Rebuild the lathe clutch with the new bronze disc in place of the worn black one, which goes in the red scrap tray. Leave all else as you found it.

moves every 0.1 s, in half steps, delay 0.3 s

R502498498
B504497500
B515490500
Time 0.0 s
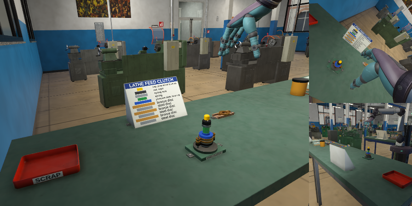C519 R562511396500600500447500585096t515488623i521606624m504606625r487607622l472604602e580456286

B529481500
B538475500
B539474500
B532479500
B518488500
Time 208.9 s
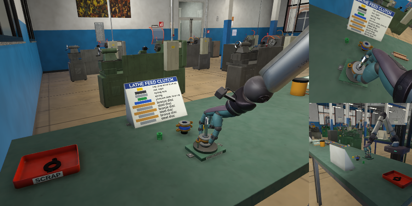C519 R543583402469595491465497594030t515516624i515576625m506545563r490543556l478542551e607468337

R500504498t500505499i501495499
Rt500499500i500501500
Rt500497500i500503500
Rt500495500i500505500
Rt500495500i500506500m500499505r500498504l500498504
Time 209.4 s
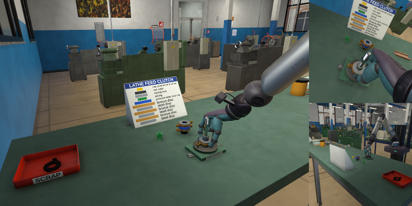C519 R543586402469595491465497593030t515515624i515576625m506545563r490543556l478542551e608470339

Rt500498500i500504500m500498507r500499503l500499503
Rm500499507r500498506l501498505
Rt500501500m500500506r500500504l501499502
Rr500500504l500500502
Rm500500503r500500502l500500502
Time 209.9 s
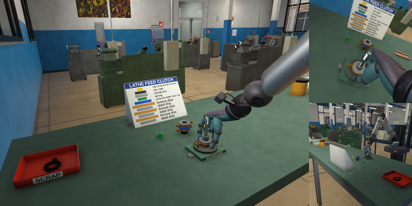C519 R543586402469595491465497594039t515509624i515583625m506543567r490541559l478541553e608470339

Rr500500502
Rr500500502
Rr500500502l501500502
Rr500499502
R500492498r500499502
R500478496r500499502
R500454498r500500501e598532480
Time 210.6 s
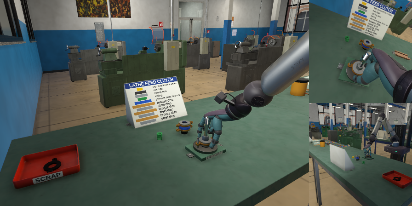C519 R543586402469595491465497594038t515510624i515583625m506543574r490541565l479540558e608470339

R502424500e625546467
R504400502r500500499l500499500e623546457
R502388498e597538452
R500388498e571528456
R496394502e549520465
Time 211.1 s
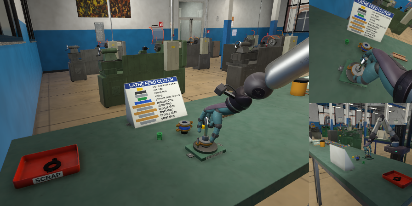C519 R543578402469595491465498594038t515510624i515583625m506543574r490540567l479540559e619474337

R492414516500502502500e524512487
R485440536e500508514
R475466563498506500500e477504543
R464484589498508500500e458508571
R458498609500512500500
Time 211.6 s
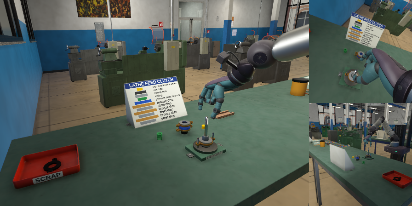C519 R543557403469595491466497594038t515510624i515583625m506543574r490540566l479539559e634479329

R455512617502512500500
R458530611502514500500
R464552595502514500500
R472574571502514500500
R481592548502512500500e443514555
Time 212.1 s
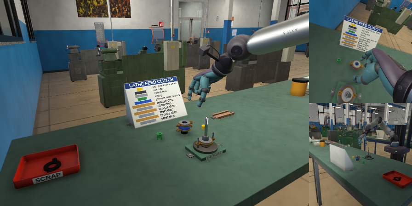C519 R535555423468594492471498596038t515510624i515583625m506543574r490540566l479539559e626481342

R489596528502510500500e447508541
R496588512e451504531
R500568502e462500519
R500540498500502500500e474498511
R502518498e486498506
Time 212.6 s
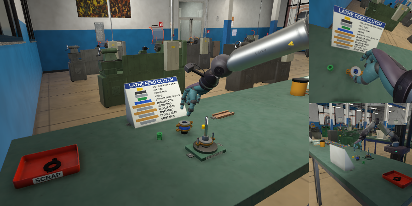C519 R530572436467594495480498598038t515510624i515583625m506543574r490540566l479539559e615486357

Re492500502
R500502498e496500500
R500500498e498500500
Re500500502
hold
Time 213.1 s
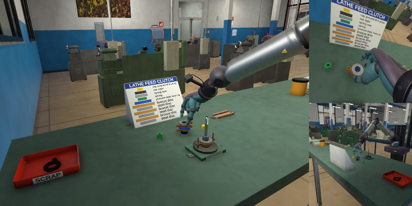C519 R530579436467594496481498598038t515510624i515583625m506543574r490540566l479539559e610486359

hold
hold
R500510498502502500500
R500522498
R500528496
R502526498
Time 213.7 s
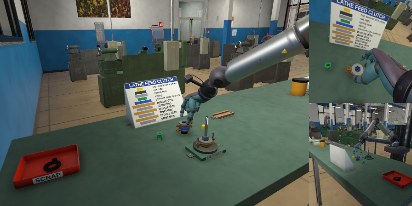C519 R530579436467594496481498598038t515510624i515583625m506543574r490540566l479539559e610486359

R502518498
hold
hold
hold
hold
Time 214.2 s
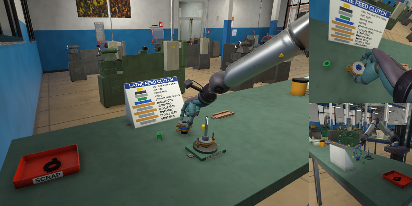C519 R530584436467594497482497598038t515510624i515583625m506543574r490540566l479539559e606486360

Rt500505500i500495500
hold
Rt500505500i500495500
Rt500504500i500495500
Rt500498500i500495500
Rt500503500i500497500
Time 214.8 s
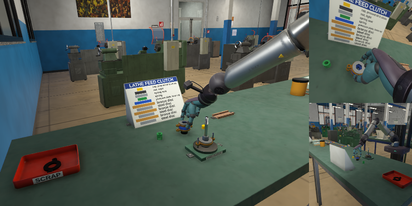C519 R530584436467594497482497598032t515514624i515579625m506543574r490540566l479539559e606486360

Rt501511499i501490499m500500498r500501498l500501499
Rt502520497i502484497m500500497r500500497l501500497
Rt501520496i502482496m500500497r500500497l501501497
R500500498t501521496i502480496m500500497r500500497
Rm500500497r500500497l501501498
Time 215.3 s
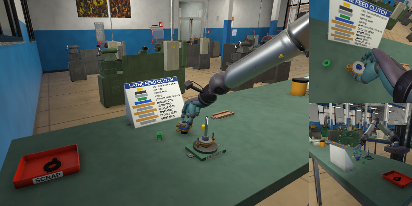C519 R530584436467594497482497598029t515515624i515576625m506543573r490540565l478539558e606486360

Rt501518497i502481496m500500497r500500497l500500498
Rm500500497r500500497l500500498
hold
Rm500500497r500501497l500501498
hold
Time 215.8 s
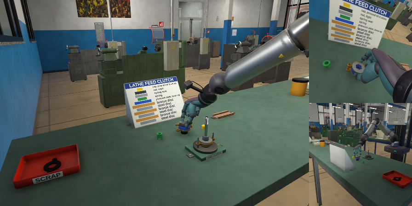C519 R530584436467594497482497598023t516520624i515574625m506543568r490540560l479540554e606486360

Rt500513498i502485497
Rt500504499i501495499m500500501r500500501l500499501
Rt500499500i500501500m500500502
Rt500497500i500503500r500499501
Rt500497500i500503500
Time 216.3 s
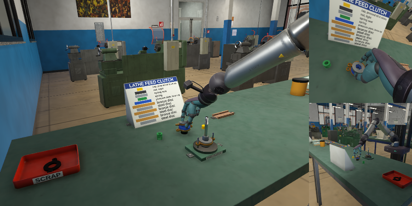C519 R530584436467594497482497598023t516520624i515574625m506543565r490541557l478541552e606486360

hold
Rt500496500i500505500m500500501r500500501l500500501
R500498498m500500504r500500502l501499502
Rt499497500m500500505r500501504l501498503
Rm500500505r500500504
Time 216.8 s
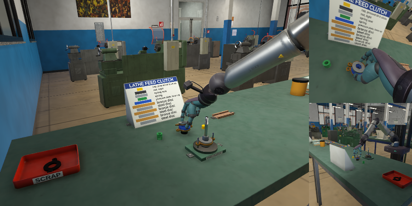C519 R530584436467594497482497598028t516517624i515577625m506543567r490540559l478540553e606486360

Rt499495500i499504500r499501503l500500502
Ri500503500m500500502r500500502
Rr500500502l500500501
Rr500500502l500500502
hold
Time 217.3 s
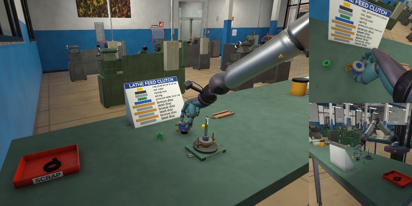C519 R530584436467594497482497598037t515511624i515583625m506543573r490540564l479538557e606486360

hold
Rl500501501
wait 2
R500500500496500498500m500501501
R500500500492500498500
R500500504486502498500
R500500506480504496500
R498500506474504495500
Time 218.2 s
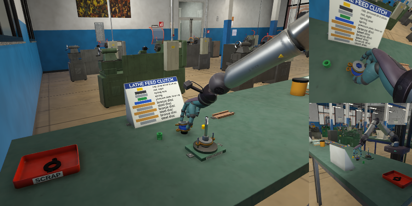C519 R530584436468595496482498598040t515509624i515584625m506543574r490540566l478539560e606486361

R498500506472502493500
R498500504476502495500
R498500502480502496500
hold
hold
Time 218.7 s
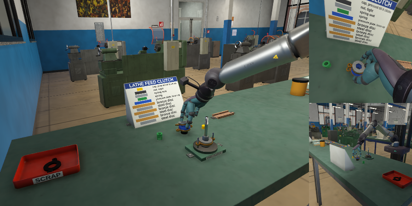C519 R530585437470594483484512598040t515509624i515584625m506544575r490540566l478539560e611494365

R500498498498500500500
R500498498498500500500
hold
hold
hold
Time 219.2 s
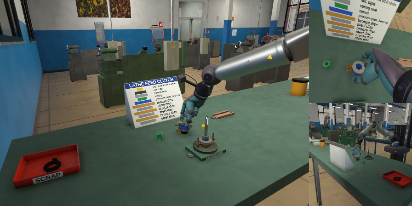C519 R530585437472593475485521597040t515509624i515584625m506544575r490540566l478539560e611498368

R500498500500500498500
R500496500
hold
R500496498500500498500
hold
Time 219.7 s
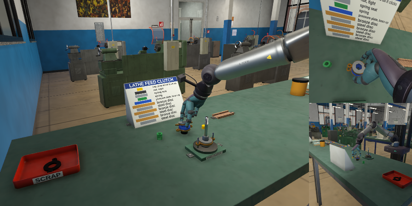C519 R530585438473593474485522596040t515509624i515584625m506544575r490540566l478539560e611498368

Rt500505500i500495500
hold
Rt500505500i500495500
Rt500504500i500495500
Rt500504500i499500500
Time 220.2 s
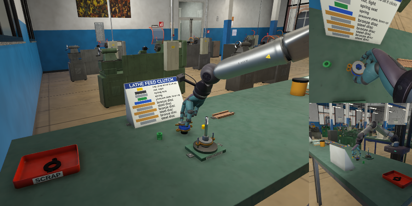C519 R530585438474593474485523596036t515511624i515581625m506544575r490540566l478539560e610498368

Rt500504500i500501500
Ri500495499m500500499
Rt501509499i502486498m500500497r500500498l501500498
Rt501515498i502480497r500500497
Rt501517497i502481497m500500497r500500497l501500497
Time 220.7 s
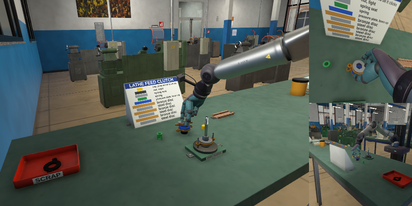C519 R530585438474593474485522596030t515516624i515580625m506544575r490540566l478539560e610498368

Rt502519497i502481497m500500497r500500497
Ri502481496m500500497r500500497l501500497
Rm500500497r500500497
Rm500500497r500500497l500500498
Rt502520496m500500497r500501497l500500498
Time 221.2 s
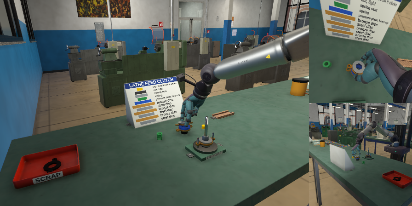C519 R530585438474593474485522596029t515516624i516576625m506544570r490540562l479539556e610498368

hold
Rm500500497l500501498
Rr499501498
hold
R500494500
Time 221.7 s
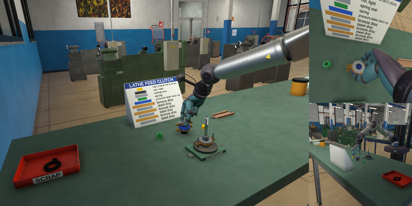C519 R530585438474593474485522596029t515516624i516576625m506544565r490541558l479539553e610498368

R498488500504500502500m500501499r500502499l500501499
R500484496510498502500
R500482494518498504500
R502482490526496507500
R502480488530496509500
R504480488530496509500
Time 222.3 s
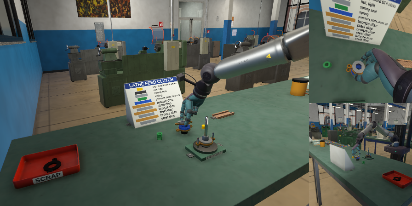C519 R529584438473593476485521597029t515516624i516576625m506545563r490543556l478541551e611497367

R502484488524496507500
R502490490516496504500
R500494494
R500496496
hold
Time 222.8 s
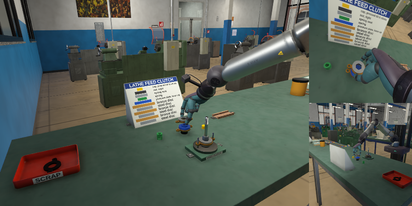C519 R530580437469595493482501598029t515516624i516576625m506545563r490543556l478541551e610489361

hold
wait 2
R502486498
R502470498
R502446498
R500426496
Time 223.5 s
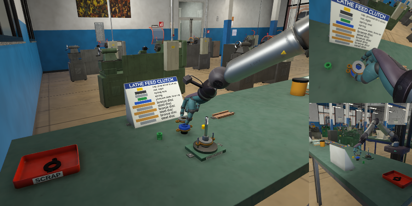C519 R530580437468595496481498598029t515516624i516576625m506545563r490543556l478541551e610487360

R504412488
R506404478
R513408460e525464445
R519420444e525460435
R528438427e526456423
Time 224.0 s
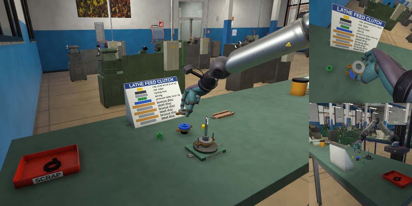C519 R530569436468595496481498598029t515516624i516576625m506545563r490543556l478541551e613485356

R532456413e528456415
R536476403500498500500e528458407
R538488397
R538498399
R534502407
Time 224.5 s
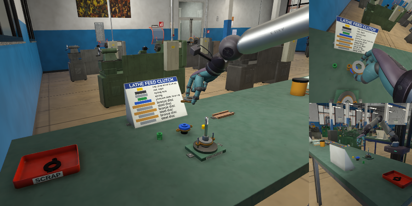C519 R534554425468595496481497598029t515516624i516576625m506545563r490543556l478541551e619477342

R528510425
R521518444
R513530464e492488478
R506540480e480488498
R502550490e468486511
